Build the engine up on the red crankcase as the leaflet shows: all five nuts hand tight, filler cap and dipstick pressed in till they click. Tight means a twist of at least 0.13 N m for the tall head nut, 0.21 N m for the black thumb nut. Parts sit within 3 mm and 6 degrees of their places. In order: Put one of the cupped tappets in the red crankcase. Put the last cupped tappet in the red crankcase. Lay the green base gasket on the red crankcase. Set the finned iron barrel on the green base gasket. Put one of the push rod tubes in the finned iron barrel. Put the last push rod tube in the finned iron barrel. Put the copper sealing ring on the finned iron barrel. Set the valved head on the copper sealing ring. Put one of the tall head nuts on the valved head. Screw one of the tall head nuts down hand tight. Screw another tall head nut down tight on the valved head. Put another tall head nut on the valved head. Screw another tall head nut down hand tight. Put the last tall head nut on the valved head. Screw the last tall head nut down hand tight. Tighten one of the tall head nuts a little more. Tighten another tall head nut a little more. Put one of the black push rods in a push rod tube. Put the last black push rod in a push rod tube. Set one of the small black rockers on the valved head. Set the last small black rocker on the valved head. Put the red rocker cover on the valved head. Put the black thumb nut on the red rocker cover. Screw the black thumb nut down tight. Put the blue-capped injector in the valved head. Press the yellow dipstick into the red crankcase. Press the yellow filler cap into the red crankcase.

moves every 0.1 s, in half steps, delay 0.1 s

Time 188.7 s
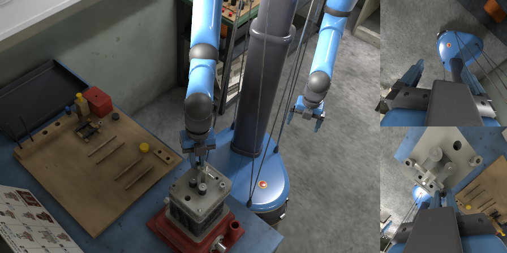C551 R519747416501599490402499480016e523712498 L621791491500600500406500535094e647708563

R499504502503500499510
R499504502503500499505
hold
hold
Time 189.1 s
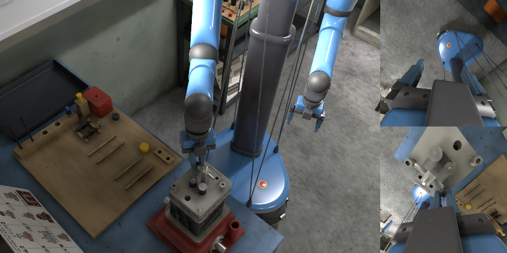C551 R519747416502600490402500480016e523712497 L621791491500600500406500535094e646708563

hold
hold
hold
hold
R500500504496500500500
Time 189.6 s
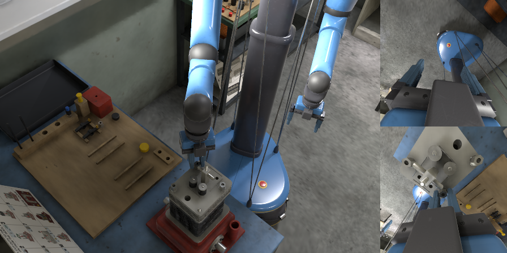C551 R518747416502600491402500480021e523712497 L621791491500600500406500535094e647708563

R499504511490498497500
R494506515487498495500
R489504517486500497500
R492502494489500499500
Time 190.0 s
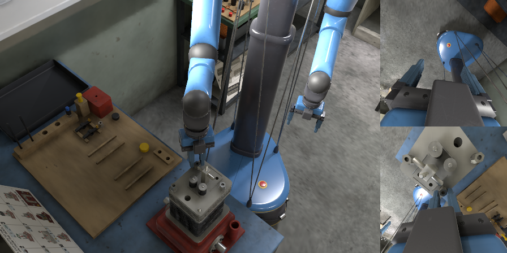C551 R518748418504599484402500479021e523716504 L621791491500600500406500535094e646708563

R503500452
R512498443
R516500474
R510502519
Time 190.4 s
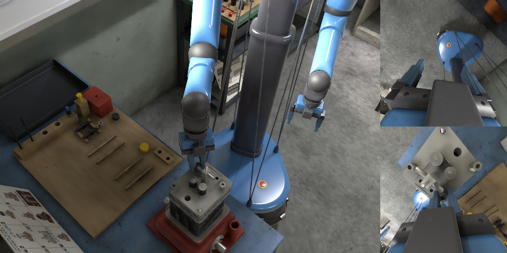C551 R519748412504598481402500479021e523713499 L622791491500600500406500535094e647708563

R497500562
R490498567
R483496532
R488498480
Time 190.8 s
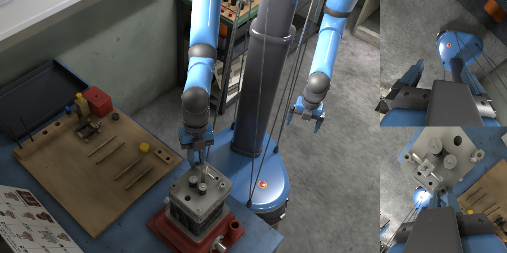C551 R518748421504598480402500479021e523718507 L621791491500600500406500535094e646708563

R503502434
R515502431
R517502468
R511502522
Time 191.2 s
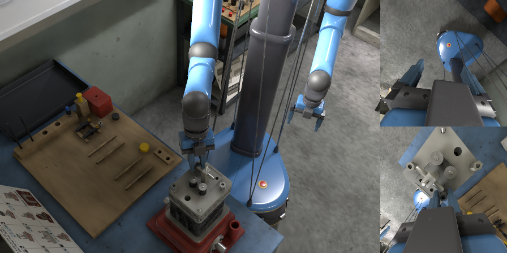C551 R519748412504598481402500479021e523713499 L622791492500600500406500535094e647708563

R497498566
R488496570498500499500
R482496534
R489498478
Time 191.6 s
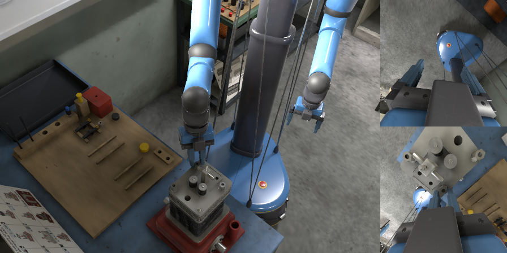C551 R517748421504598479402500479021e523718507 L621791491500600500406500535094e646708563

R504502432
R515502431
R517502468
R512502524
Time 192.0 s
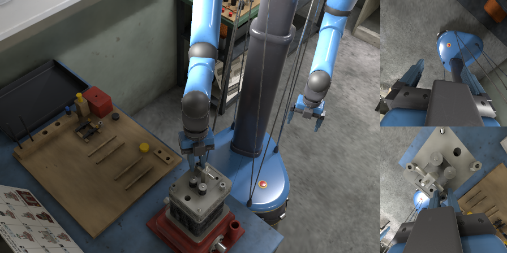C551 R519748412504598480402500479021e523713500 L622791491500600500406500535094e647708563

R496496568
R488496570
R483496532
R489498478
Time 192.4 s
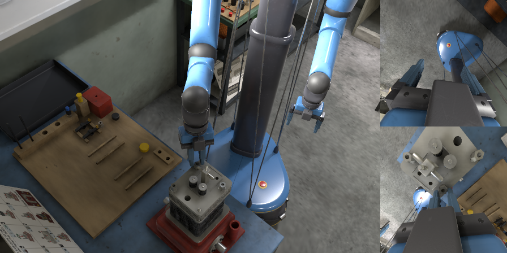C551 R518748420504598480402500479021e523718507 L621791491500600500406500535094e646708563

R502502431
R514504433
R516502470
R510500523
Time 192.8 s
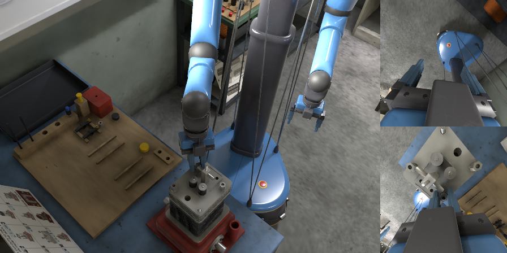C551 R520748411504598480402500479021e523713499 L622791491500600500406500535094e647708563

R497496566
R486498570
R483498532
R490496479
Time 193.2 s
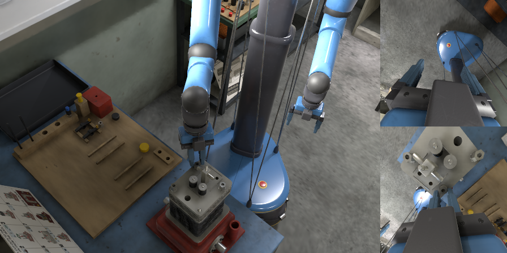C551 R518749420505598480402500479021e523718507 L621791491500600500406500535094e646708563

R504500432
R514504433
R516502470
R512502524
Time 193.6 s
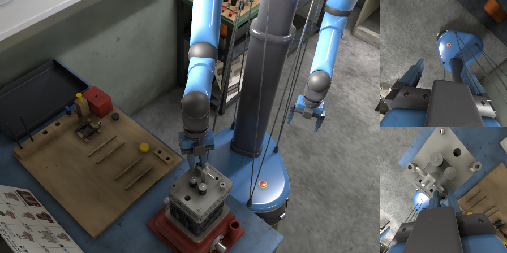C551 R520748411504598480402500479021e523713499 L622791491500600500406500535094e647708563

R497496566
R486496570
R482496534
R490498479
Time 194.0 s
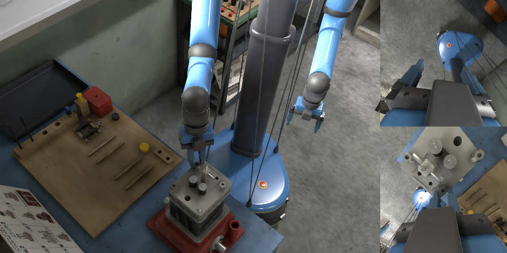C551 R517748421504598479402500479021e523718507 L621791491500600500406500535094e646708563

R504502432
R514502430
R517502471
R510502523
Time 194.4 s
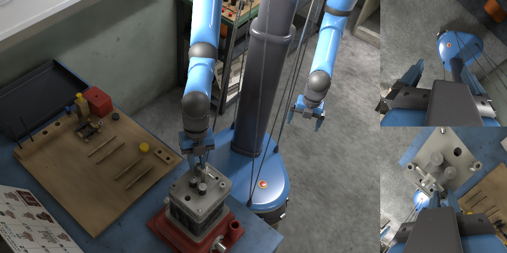C551 R520748411504598480402500479021e523713499 L622791491500600500406500535094e647708563

R497498566
R489498569
R482496534
R488496480
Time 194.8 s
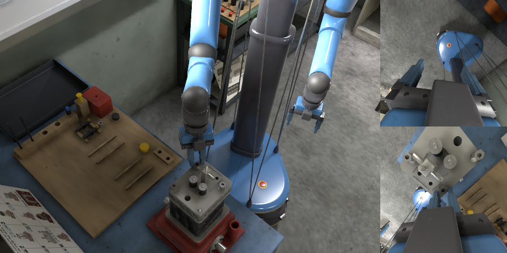C551 R518749420504598480402500479021e523718507 L621791491500600500406500535094e646708563

R504502432
R515504431
R517502468
R510502523
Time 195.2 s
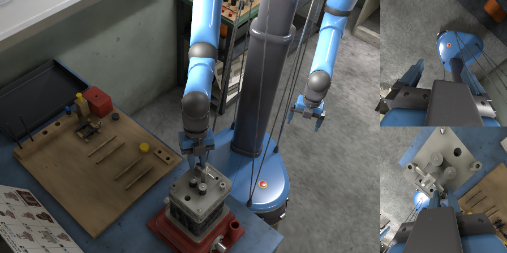C551 R520748411504598480402500479021e523713499 L622791491500600500406500535094e647708563

R496496568
R488496570
R483496532
R489498478
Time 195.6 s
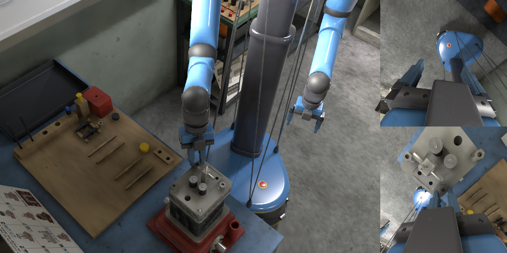C551 R518748420504598480402500479021e523718507 L621791491500600500406500535094e646708563

R504502432
R514504433
R516502470
R510500523
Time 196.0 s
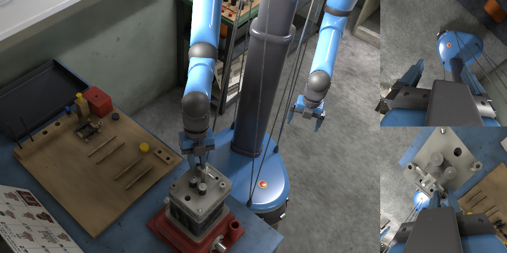C551 R519748411504598480402500479021e523714500 L622791491500600500406500535094e647708563

R497496566
R488498570
R482498534
R487498482
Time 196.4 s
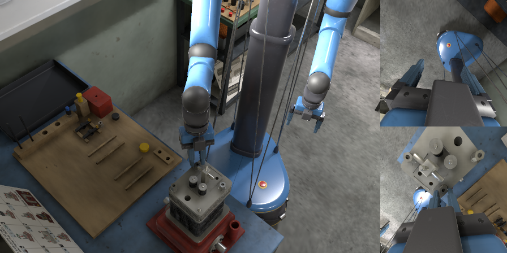C551 R518749420504598480402500479021e523718507 L621791491500600500406500535094e646708563

R502500440
R509502444511500501500
R507500465518502505500
R503502499526502507500
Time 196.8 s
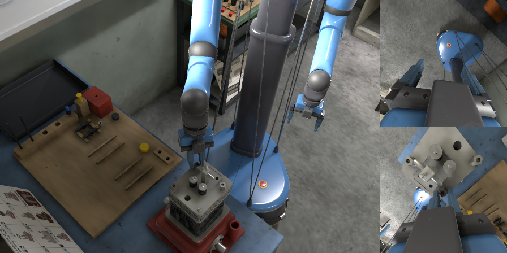C551 R518748415505599484402501478022e523713500 L622791492500600499406500535094e647708563

R499498511524502506500
R501494512513500505500
R499494511505500503500
hold
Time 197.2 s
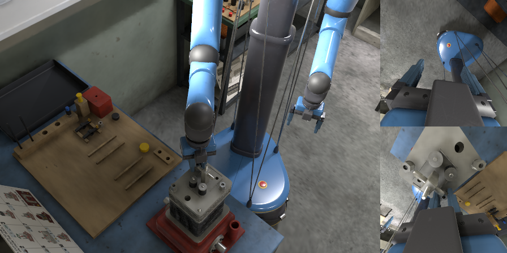C551 R519748415500600500402500479021e523709492 L621791491500600500406500535094e647708563

hold
hold
R500502496
hold
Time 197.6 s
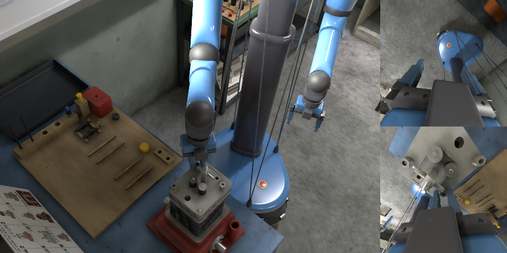C551 R518748415500600501402500479021e523709492 L621791491500600500406500535094e647708563

R502498501498482499500
R501498503498452499500
R501500503500432500500
R500500500500424500500
